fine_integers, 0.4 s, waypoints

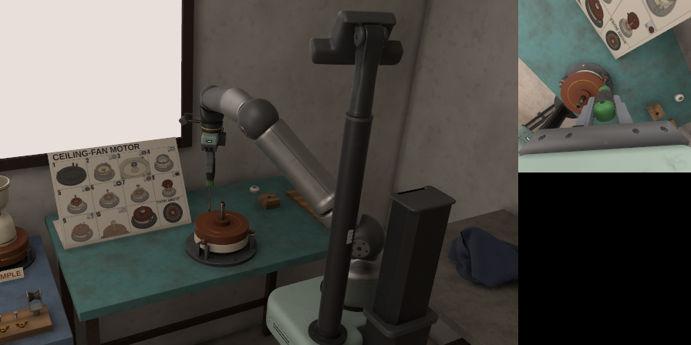R 610 154 1045, 0 0 -100, 86 -50 0, 32. Camera -845 798 1748, 79 -45 -41, -47 -88 6
61001,15439,104525,27199,15650,54,3220

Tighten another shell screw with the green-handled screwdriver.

60912,15239,104604,17081,26366,62,0
